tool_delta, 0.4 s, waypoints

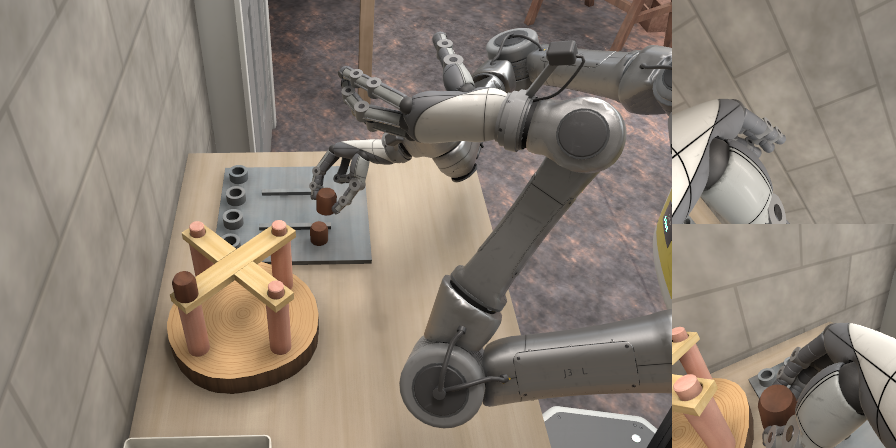R -15 833 941, -47 77 -43, -69 -1 73, 30, tips 14 25 134, 25 71 135, 7 71 135, -11 47 60. L 70 419 719, -44 -11 89, 88 -24 41, 104, tips 9 10 133, 25 -112 135, 6 -113 135, -11 -113 131. Camera 1024, 0 69 72, 100 0 0

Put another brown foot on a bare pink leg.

R588453523506500493485t501521495i499491497m499488496r500500500 L500500500
